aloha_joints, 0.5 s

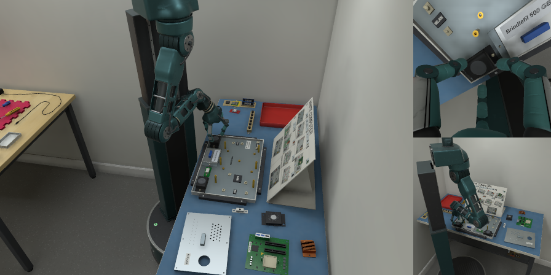R joints -118 -37 136 -32 -70 -130, 65 153 70, 2 4 -100, -32 -95 -4, 57, tips 0 -37 152, 31 18 152, -31 18 152. Torso joints 751. Base. Camera 1159 -485 1043, -69 38 -62, 51 86 -5
[-2.061, -0.642, 2.373, -0.552, -1.229, -2.271, 0.38, 0.000, -0.037, 0.152, 0.031, 0.018, 0.152, -0.031, 0.018, 0.152, 0.751, 0.000, 0.000, 0.000]

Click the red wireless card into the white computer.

[-2.061, -0.642, 2.372, -0.552, -1.228, -2.271, 1.00, 0.000, -0.084, 0.153, 0.072, 0.042, 0.153, -0.072, 0.042, 0.153, 0.751, 0.000, 0.000, 0.000]
